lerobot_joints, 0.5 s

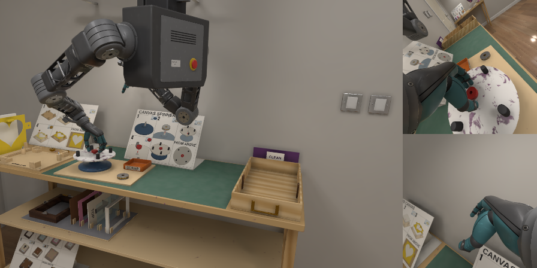R joints 9 12 -17 133 -29 -96 71, 515 -249 389, 52 5 -85, 50 -83 25, 48, tips 15 3 124, 15 90 125, 6 44 74, -10 40 66. L joints 57 13 -87 60 101 -81 -111, 441 21 100, 0 -1 -100, 88 47 0, 43, tips 15 -18 124, 24 -76 125, 6 -76 126, -10 -40 66. Torso joints 607. Base. Camera -767 862 533, 55 -81 -23, -82 -57 5
{"right_j1.pos": 8.7, "right_j2.pos": 11.9, "right_j3.pos": -17.1, "right_j4.pos": 132.8, "right_j5.pos": -29.2, "right_j6.pos": -96.5, "right_j7.pos": 71.0, "right_grip.pos": 50, "right_thumb_x.pos": 15.3, "right_thumb_y.pos": 3.5, "right_thumb_z.pos": 124.2, "right_index_x.pos": 14.8, "right_index_y.pos": 89.9, "right_index_z.pos": 125.4, "right_middle_x.pos": 5.9, "right_middle_y.pos": 43.5, "right_middle_z.pos": 73.8, "right_ring_x.pos": -10.1, "right_ring_y.pos": 40.2, "right_ring_z.pos": 66.1, "left_j1.pos": 57.2, "left_j2.pos": 13.4, "left_j3.pos": -87.4, "left_j4.pos": 60.1, "left_j5.pos": 101.0, "left_j6.pos": -80.5, "left_j7.pos": -111.5, "left_grip.pos": 45, "left_thumb_x.pos": 14.9, "left_thumb_y.pos": -17.7, "left_thumb_z.pos": 124.4, "left_index_x.pos": 24.2, "left_index_y.pos": -75.9, "left_index_z.pos": 125.5, "left_middle_x.pos": 6.0, "left_middle_y.pos": -75.7, "left_middle_z.pos": 125.6, "left_ring_x.pos": -9.8, "left_ring_y.pos": -40.3, "left_ring_z.pos": 65.9, "t1.pos": 607.1, "forward.pos": 0.0, "left.pos": 0.0, "turn_left.pos": 0.0}

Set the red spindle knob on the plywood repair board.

{"right_j1.pos": 8.8, "right_j2.pos": 11.9, "right_j3.pos": -17.0, "right_j4.pos": 132.8, "right_j5.pos": -29.1, "right_j6.pos": -96.5, "right_j7.pos": 71.0, "right_grip.pos": 50, "right_thumb_x.pos": 15.1, "right_thumb_y.pos": 3.5, "right_thumb_z.pos": 124.8, "right_index_x.pos": 15.4, "right_index_y.pos": 89.9, "right_index_z.pos": 125.7, "right_middle_x.pos": 5.9, "right_middle_y.pos": 43.6, "right_middle_z.pos": 73.9, "right_ring_x.pos": -10.1, "right_ring_y.pos": 40.2, "right_ring_z.pos": 65.8, "left_j1.pos": 59.2, "left_j2.pos": 10.4, "left_j3.pos": -90.6, "left_j4.pos": 57.0, "left_j5.pos": 101.4, "left_j6.pos": -84.0, "left_j7.pos": -118.0, "left_grip.pos": 43, "left_thumb_x.pos": 14.9, "left_thumb_y.pos": -20.7, "left_thumb_z.pos": 124.4, "left_index_x.pos": 24.2, "left_index_y.pos": -72.9, "left_index_z.pos": 125.5, "left_middle_x.pos": 6.0, "left_middle_y.pos": -72.2, "left_middle_z.pos": 125.7, "left_ring_x.pos": -9.9, "left_ring_y.pos": -40.2, "left_ring_z.pos": 65.3, "t1.pos": 606.7, "forward.pos": 0.0, "left.pos": 0.0, "turn_left.pos": 0.0}
